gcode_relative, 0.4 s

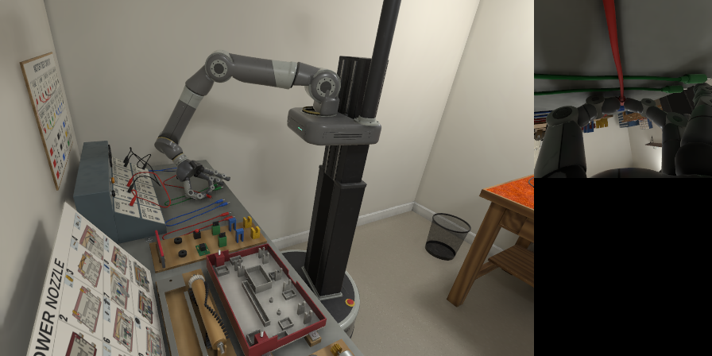R 501 -50 12, -55 42 -72, -74 -65 18, 5, tips 0 -17 158, 30 117 163, 0 11 160, -30 116 164. Base. Camera 566 1036 609, -26 -87 -43, -96 26 6

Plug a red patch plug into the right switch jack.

G91 G1 X-0.2 Y0.3 Z20.8 A0.0 B0.0 C0.0 S0.0
M100 (thumb) 0.0 -0.6 1.0
M100 (index) 0.0 -5.7 3.3
M100 (middle) 0.0 1.1 1.2
M100 (ring) 0.0 -3.0 1.3
